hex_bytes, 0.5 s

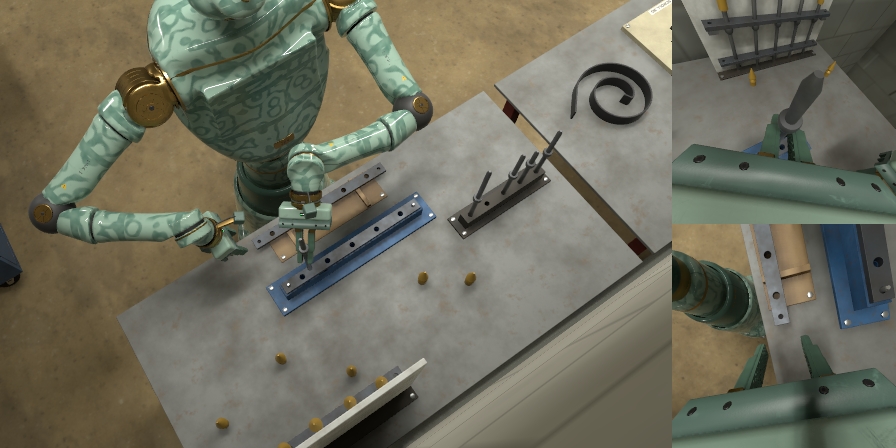R -302 1305 482, 29 94 19, 55 0 -84, 47. L -118 1188 401, -5 64 -77, -100 1 7, 11. Base. Camera 1394, -4 93 37, 100 4 0

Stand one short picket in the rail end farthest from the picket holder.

80080080080080080092D7B38DF8DC7C07F0840FFF800800800
